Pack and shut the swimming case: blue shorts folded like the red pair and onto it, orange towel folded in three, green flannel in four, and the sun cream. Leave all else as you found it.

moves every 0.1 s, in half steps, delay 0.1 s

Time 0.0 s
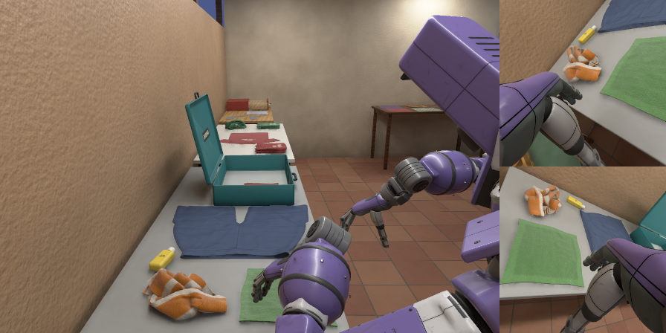C516 R578618476500600500417500555096t515488623i521606624m504606625r487607622e671573485 L518632428500600500583500445096t515512623i521394624m504394625r487393622e516602344

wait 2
B501498501
B501496501
B502495502
B502493502
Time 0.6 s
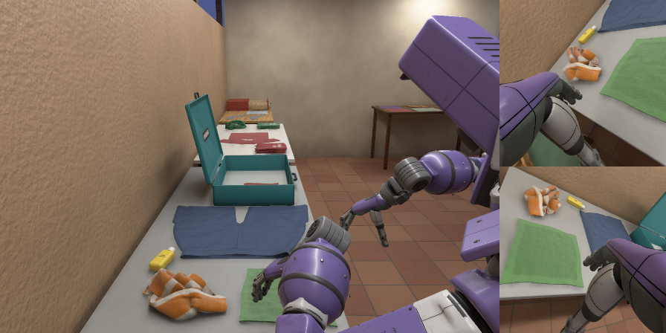C516 R578618477500600500417500555096t515488623i521606624m504606625r487607622e671573486 L518632429500600500583500445096t515512623i521394624m504394625r487393622e517602344

B503491503
B504490504
B504488505
B505486505
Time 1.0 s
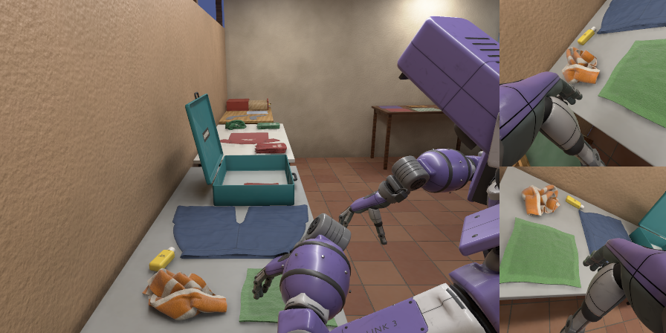C516 R577618481500600500416500554096t515488623i521606624m504606625r487607622e671573490 L519632432500600500584500446096t515512623i521394624m504394625r487393622e518602347

B505485505
B506484506
B507482507
B507480507
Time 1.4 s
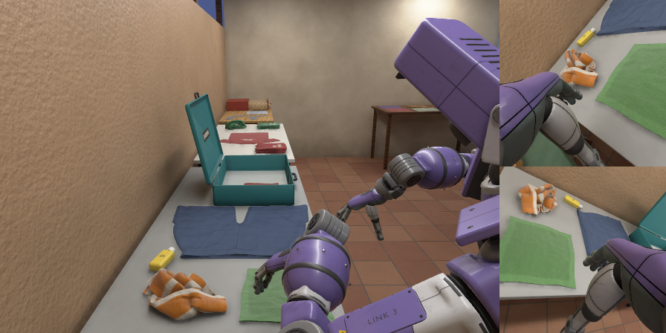C516 R577618487500600500415500553096t515488623i521606624m504606625r487607622e670573497 L519632437500600500585500447096t515512623i521394624m504394625r487393622e520602352

B507478508
B508477508
B509476509
B509475509
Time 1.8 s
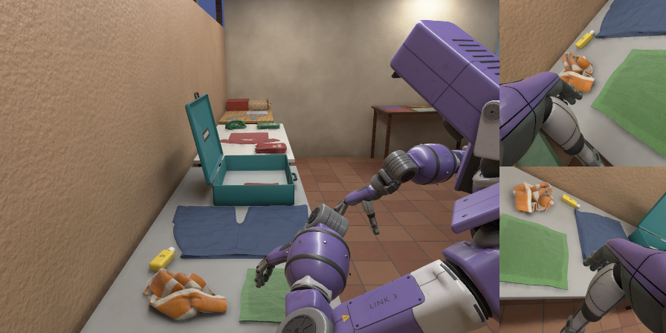C516 R577618496500600500414500551096t515488623i521606624m504606625r487607622e670573507 L520632444500600500586500449096t515512623i521394624m504394625r487393622e522602359

B510473510
B510472510
B511470511
B511470511
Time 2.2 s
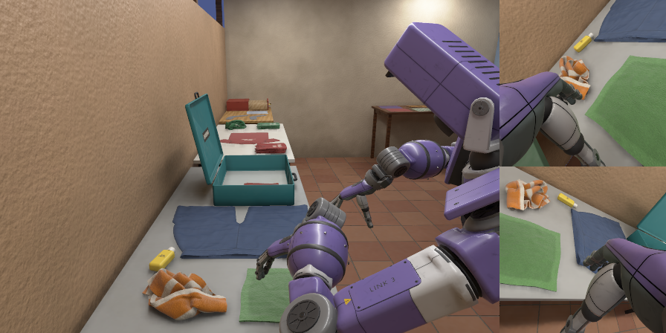C516 R576618506500600500412500548096t515488623i521606624m504606625r487607622e668573521 L521632453500600500588500452096t515512623i521394624m504394625r487393622e526602368

B511468512
B512467512
B512466512
B513466512
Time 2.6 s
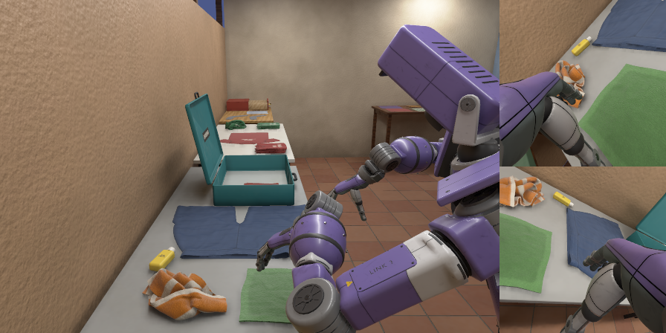C516 R575618519500600500411500545096t515488623i521606624m504606625r487607622e666573536 L521632464500600500589500455096t515512623i521394624m504394625r487393622e529602378

B513464513
B513463513
B513463514
B514463514
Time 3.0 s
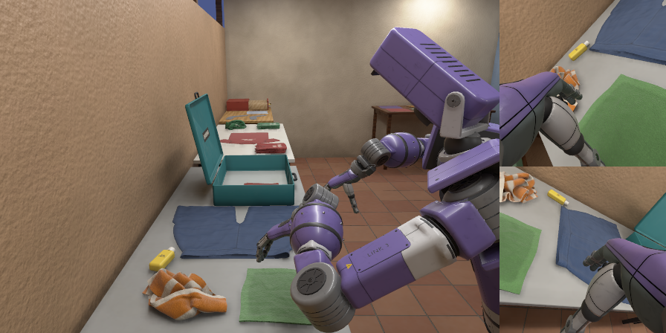C516 R572618533500600500409500542096t515488623i521606624m504606625r487607622e664573554 L521632476500600500591500458096t515512623i521394624m504394625r487393622e532602391

B514461514
B514462514
B514461514
B515460515
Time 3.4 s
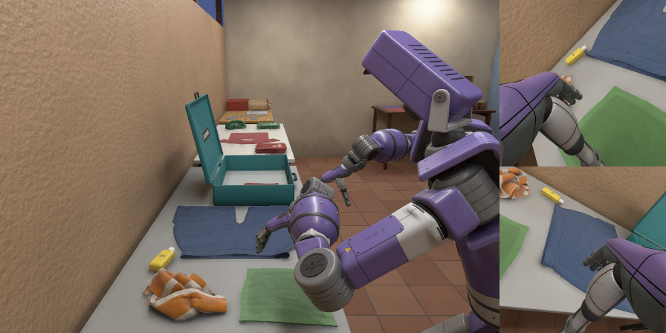C516 R569618548500600500407500538096t515488623i521606624m504606625r487607622e660573572 L521632489500600500593500462096t515512623i521394624m504394625r487393622e535602404

B515459515
B515459515
B515459514
B515459515
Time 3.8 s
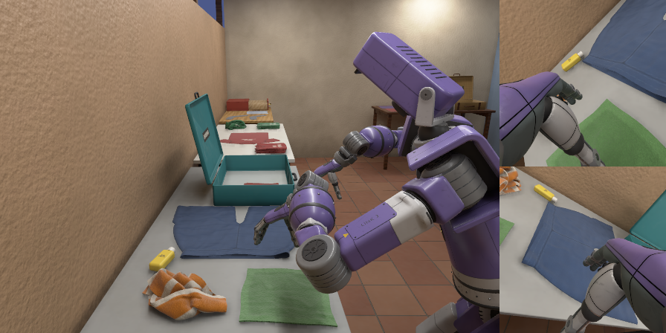C516 R566618564500600500406500534096t515488623i521606624m504606625r487607622e655573592 L520632502500600500594500466096t515512623i521394624m504394625r487393622e538602418

B515458515
B515459515
B515459515
B515459515
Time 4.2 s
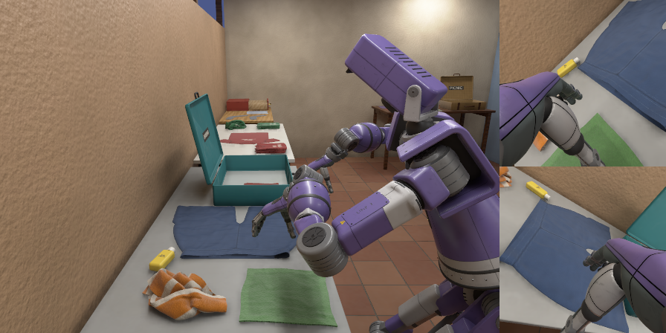C516 R561618580500600500404500529096t515488623i521606624m504606625r487607622e649573612 L518632516500600500596500471096t515512623i521394624m504394625r487393622e540602433

B514460515
B515459515
B515460515
B515459515
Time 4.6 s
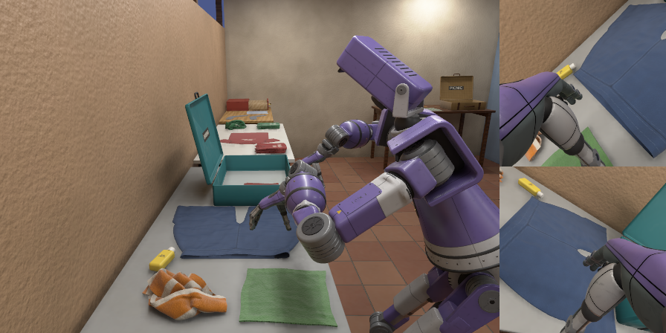C516 R557618593500600500403500525096t515488623i521606624m504606625r487607622e642573631 L516632528500600500597500474096t515512623i521394624m504394625r487393622e542602447

B514461514
B514461514
B513463513
B514462514
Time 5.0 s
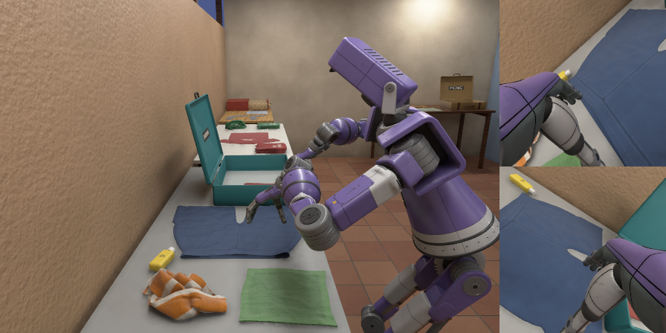C516 R551618608500600500402500521096t515488623i521606624m504606625r487607622e635573649 L513632541500600500598500479096t515512623i521394624m504394625r487393622e542602462

B514463513
B513464513
B512466513
B512466513
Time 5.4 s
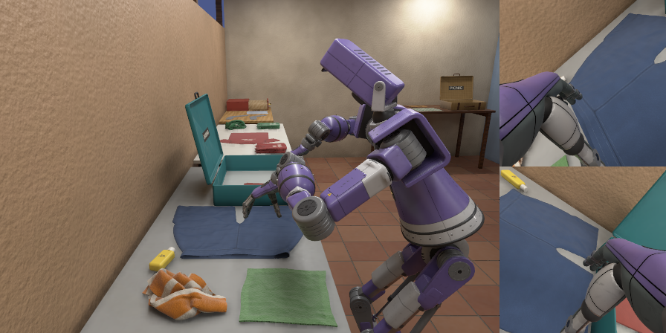C516 R544618623500600500401500517096t515488623i521606624m504606625r487607622e627573666 L510632554500600500599500483096t515512623i521394624m504394625r487393622e542602475

B512467512
B512468511
B511469511
B511470511
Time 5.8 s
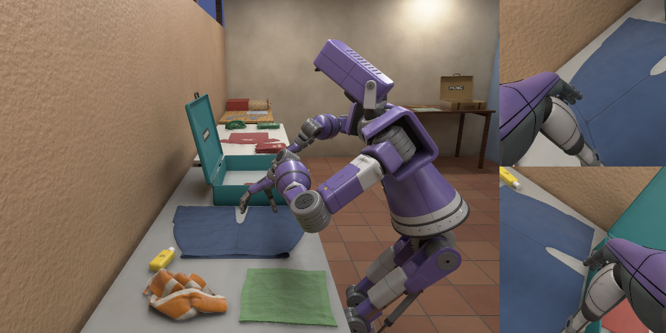C516 R539618634500600500401500513096t515488623i521606624m504606625r487607622e620573681 L507632565500600500599500487096t515512623i521394624m504394625r487393622e542602487

B510471511
B510472510
B509473510
B509475509
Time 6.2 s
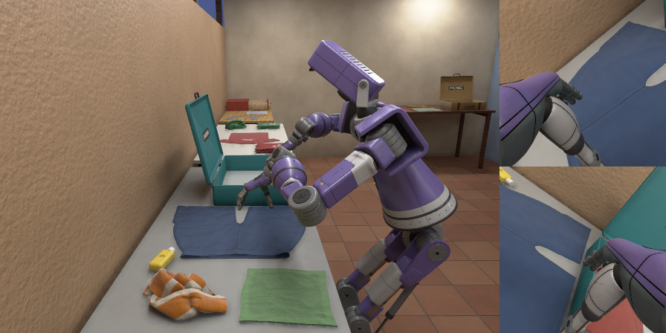C516 R533618644500600500401500510096t515488623i521606624m504606625r487607622e613573694 L504632574500600500599500490096t515512623i521394624m504394625r487393622e541602497

B508477508
B508478508
B507480507
B507481507
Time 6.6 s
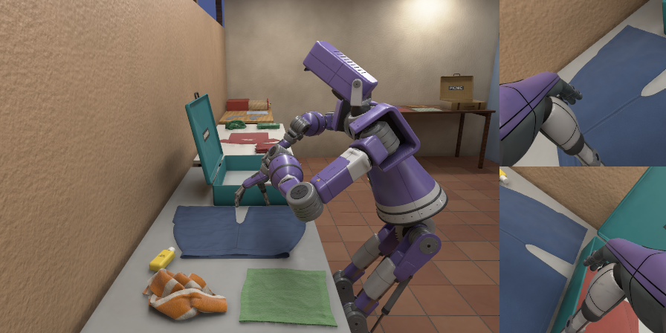C516 R529618652500600500400500508096t515488623i521606624m504606625r487607622e607573704 L501632581500600500600500492096t515512623i521394624m504394625r487393622e541602506

B506483506
B506485506
B505486505
B505487505
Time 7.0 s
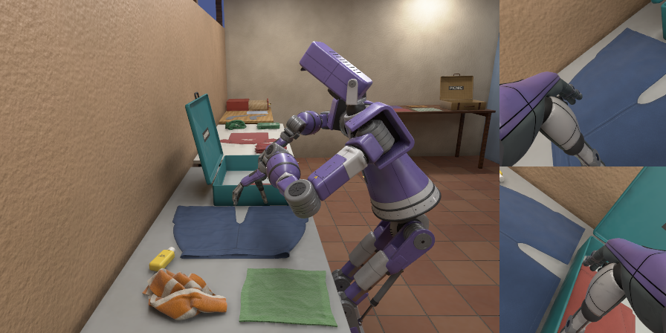C516 R525618658500600500400500506096t515488623i521606624m504606625r487607622e602573712 L499632586500600500600500494096t515512623i521394624m504394625r487393622e540602512

B504488504
B503490503
B502492503
B502494502
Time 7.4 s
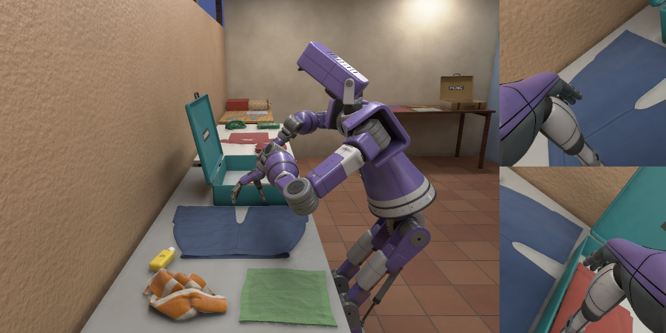C516 R523618662500600500400500505096t515488623i521606624m504606625r487607622e599573717 L497632590500600500600500495096t515512623i521394624m504394625r487393622e539602516

B502496502
hold
hold
hold
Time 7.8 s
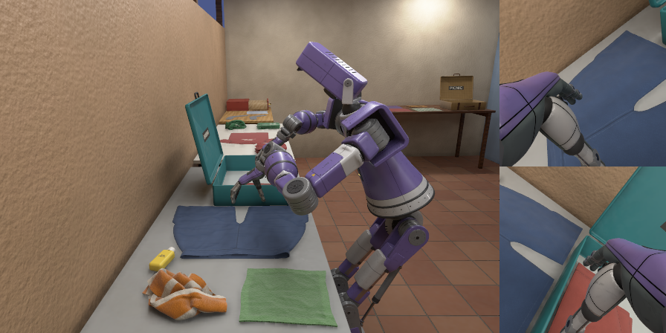C516 R522618663500600500400500504096t515488623i521606624m504606625r487607622e598573718 L497632590500600500600500496096t515512623i521394624m504394625r487393622e539602518

hold
hold
R500498504
R507488517500498500500
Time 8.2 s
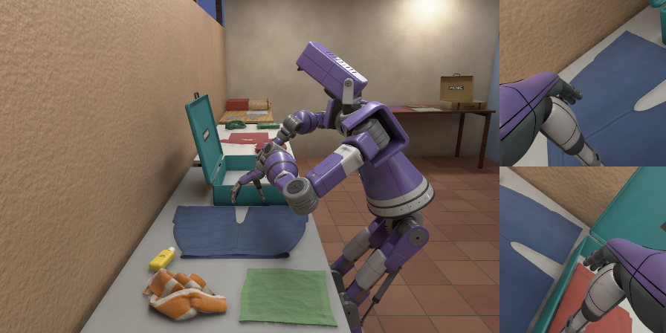C516 R523618663500600500400500504096t515488623i521606624m504606625r487607622e598573718 L497632590500600500600500496096t515512623i521394624m504394625r487393622e539602517

R512478530500494500500e526330502
R517474537500492500500e532320485
R520470545500492500500e545350471
R524460561498490499500
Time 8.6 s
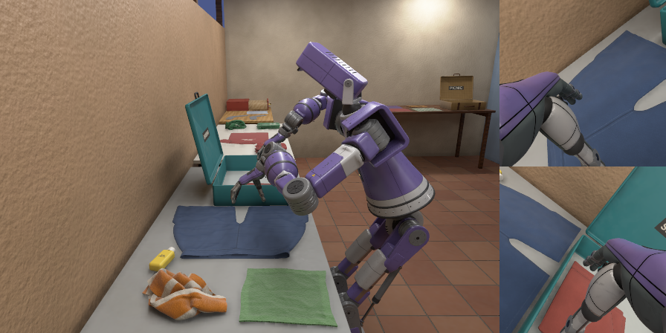C516 R525614668500600501400500500096t515488623i521606624m504606625r487607622e603546718 L497632590500600500600500496096t515512623i521394624m504394625r487393622e539602518

R529452572498488499500
R530448575500490500500e557386430
R527448576500490500500e561440452
R526450575500490500500e576508486
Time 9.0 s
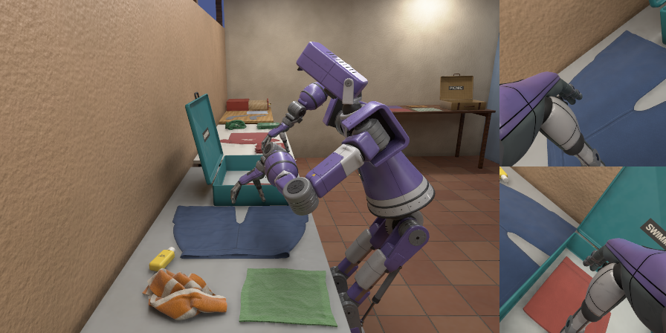C516 R532604684500600501400500492096t515488623i521606624m504606625r487607622e615518706 L497632590500600500600500496096t515512623i521394624m504394625r487393622e539602517

R527448576500488500500e581548507
R532450576500486500500e569558509
R532448576500484500500e553550506
R530448575501484498500
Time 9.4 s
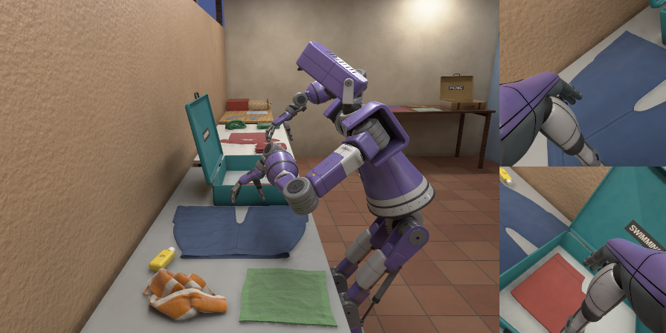C516 R538592701499600500401499484096t515488623i521606624m504606625r487607622e632525705 L497632590500600500600500496096t515512623i521394624m504394625r487393622e539602517

R528450574501486498500
R530450575501488498500
R531448578501488498500
R529448577500488500500
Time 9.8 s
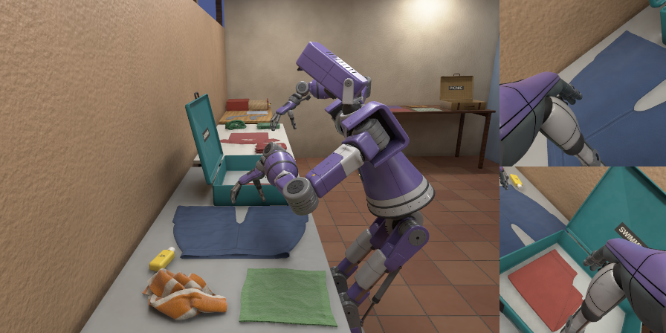C516 R545581718500600500404500474096t515488623i521606624m504606625r487607622e638533706 L497632590500600500600500496096t515512623i521394624m504394625r487393622e539602517

R530450575500488500500
R529450577501488498500
R528452574501488498500
R518470545
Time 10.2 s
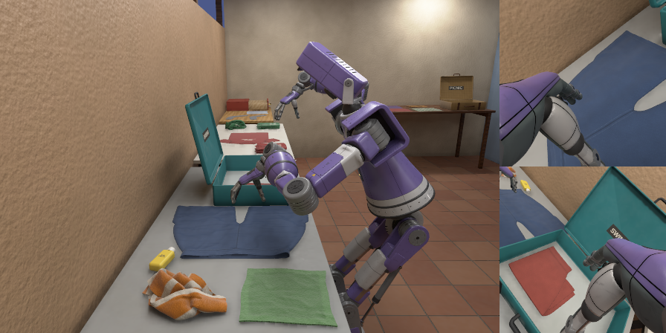C516 R550571732499600500406499466096t515488623i521606624m504606625r487607622e635536709 L497632590500600500600500496096t515512623i521394624m504394625r487393622e539602517

R506492514501498498500
R500500500
hold
B501501500
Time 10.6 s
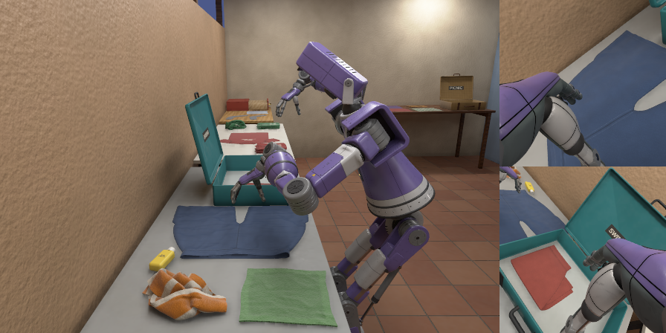C516 R553568738500600500407500463096t515488623i521606624m504606625r487607622e632537710 L497632590500600500600500496096t515512623i521394624m504394625r487393622e539602517

B507505500
B518513500
B529521500
B536526501
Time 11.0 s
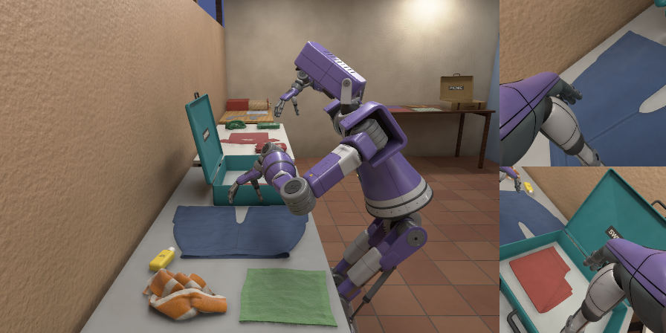C516 R549568735500600500407500463096t515488623i521606624m504606625r487607622e629537708 L493631588500600500600500496096t515512623i521394624m504394625r487393622e536602515

B536525501
B530521501
B518513500
hold
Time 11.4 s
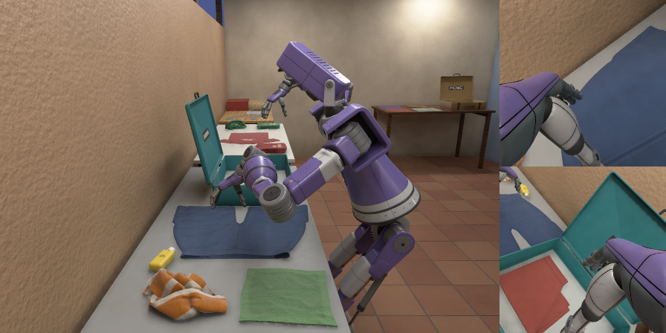C516 R532568724501600500407501463096t515488623i521606624m504606625r487607622e614537698 L477632577500600500600500496096t515512623i521394624m504394625r487393622e521602505

hold
hold
hold
hold
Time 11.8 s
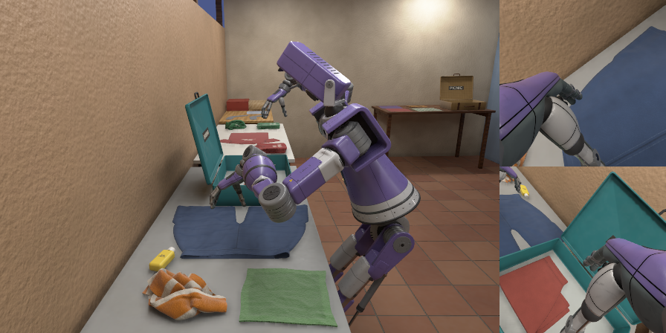C516 R533568725500600500407500463096t515488623i521606624m504606625r487607622e612537697 L477632577500600500600500496096t515512623i521394624m504394625r487393622e519602504

hold
hold
hold
R498510499e497520505 L500510500e509530509
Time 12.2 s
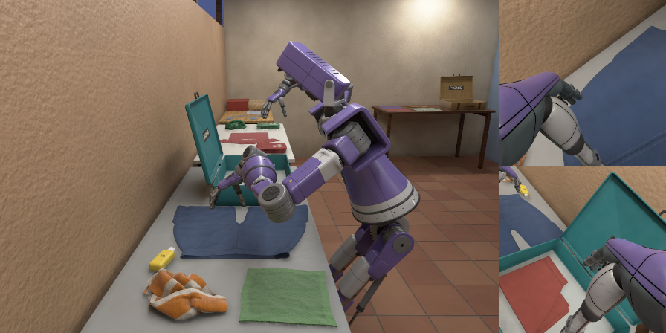C516 R533568725500600500407500463096t515488623i521606624m504606625r487607622e612537697 L477632577500600500600500496096t515512623i521394624m504394625r487393622e519602504

R498526499501500498500e494548508 L500528500e521572521
R499542502e491566509 L502546501499500497500e528600529
R499548502e495566506 L502550501e532602531
R500550500e496560503 L500550500e530594530
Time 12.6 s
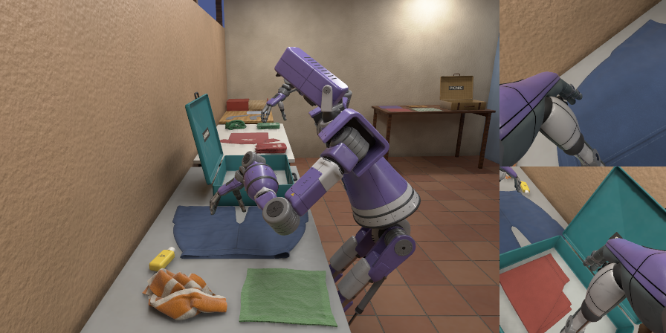C516 R532574725501600500407501463096t515488623i521606624m504606625r487607622e611545698 L477639577501600500600499496096t515512623i521394624m504394625r487393622e523615508

R501542498e497552501 L498540499e523578527
R503538499e497548501 L500536500e522574528
R502532501e497546501 L500530500501500503500e522572533
R502520501499500502500e495540502 L497518501e519564538
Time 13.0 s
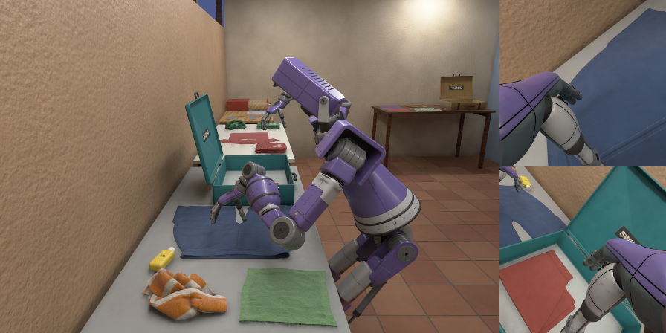C516 R532584724501600500407501463096t515488623i521606624m504606625r487607622e611557699 L477648577501600500600499496096t515512623i521394624m504394625r487393622e529633514

L498504499e514538531
R500498500
hold
hold
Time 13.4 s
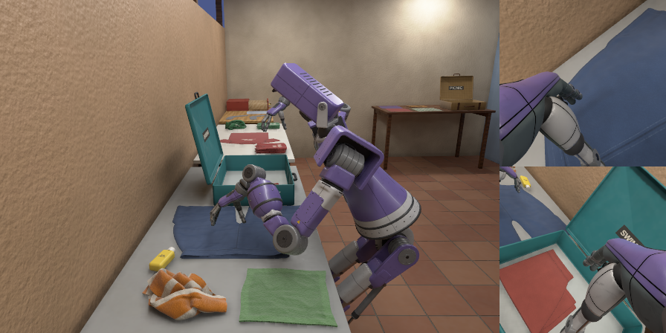C516 R532585725500600500407500463096t515488623i521606624m504606625r487607622e610563699 L477649577500600500600500496096t515512623i521394624m504394625r487393622e532642520

hold
R493510459500504500500t500501500i500499500m500499500r500499500 L495500496t500499500i500501500m500501500r500501500
R485520417500508500500t500502501i500498501m500498500r500498500 L493498492t500498501i500502501m500502500r500502500
R481522397500510500500t500508502i500495501m500496500 L490496488t500492502i500505501m500504500
R478524400500510500500t500502501i500498501m500497500r500498500 L487496489t500498501i500502501m500503500r500502500
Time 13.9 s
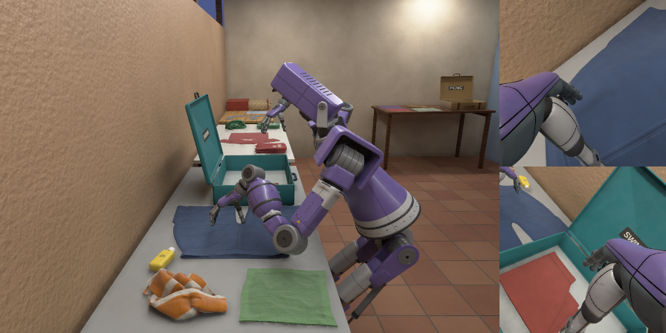C516 R531587716500600500406500465096t515489623i521604625m504605625r488606622e614562697 L476649576500600500600500496096t515511623i521396625m504395625r488394622e532642520

R475526401498512499500 L487498489m500501500
R472526404497512501500t500499500i500499500m500499500r500498500 L487498489t500501500i500501500m500501500r500503500
R467528404499510502500i500499500m500499500r500498500 L488498488i500501500r500502500
R465528407499510502500t500502500i500499500m500497500r500498500 L488498488t500498500i500501500m500503500r500502500
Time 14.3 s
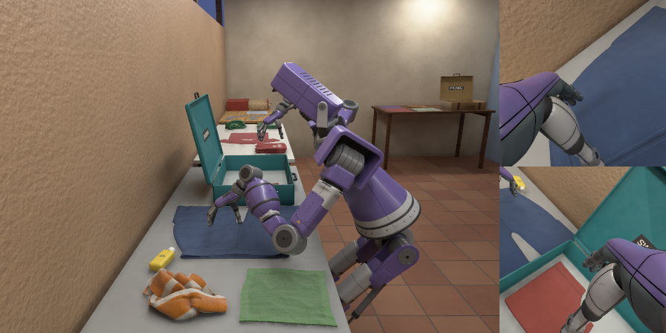C516 R525592695501600500404501473096t515491624i521602626m504603625r488603622e619559693 L474648574500600500600500496096t515509624i521398625m504397625r488397622e531641518

R462530410500512500500t500504501i500499500m500499500r500498500 L486500487t500496501i500501500m500501500r500502500
R459532411500512500500t500512502i500493501m500497500r500497500 L486500487t500488502i500507501m500503500r500503500
R458534413497512501500t500503500i500498500m500499500 L485498486499498502500t500497500i500502500m500501500
R456534414497514501500t500511501i500494501m500496500r500497500e428498529 L483498485t500489501i500506501m500505500r500503500
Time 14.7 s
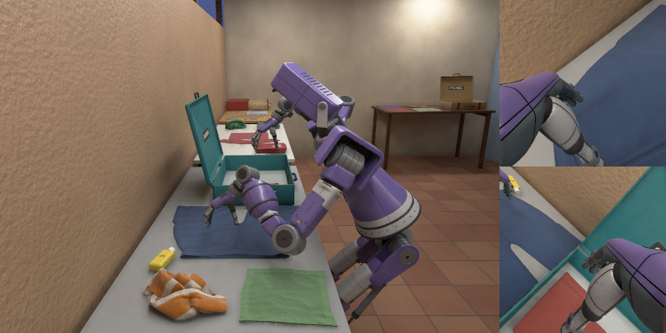C516 R518598678501600501402501481091t515495625i521600626m504601625r488601622e613554695 L471648571500600500600500496091t515505625i521400626m504399625r488399622e530640516

R452538416500514500500t500495498i500501499m500498500e401518538 L483498485t500505498i500499499m500502500
R450540420500514500500t500503500i500497500m500497500r500497500e385548544 L483500485t500497500i500503500m500503500r500503500
R460532440499512502500t500517500i500490501m500493500e398570535 L486500487t500483500i500510501m500506500
R468522460499508502500t500501500i500499500m500499500r500498500e414582525 L489500490t499500500i500501500m500501500
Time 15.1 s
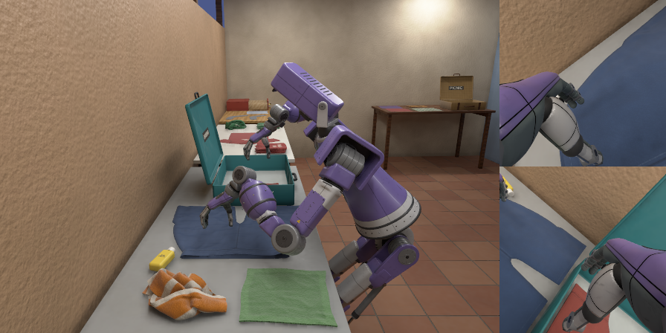C516 R507607657501600501400501491081t515500625i521595626m504597625r488597622e593558703 L467648568500600500600500497081t515500625i521405626m504403625r488403622e530639515

R473518469501506503500t500509500i500494500m500496500 L491500491t500491500i500505500m500504500
R474522472500506500500t500488499i500506499m500502500e405648502 L491500491t500512499i500494499m500499500
R461530470500506500500t500495499i500504499m500499500r500498500e391648473 L487502489t500506499i500497499m500501500r500502500
R439536461504506500500t500492499i500503499e379626456 L483502485t500508499i500497499
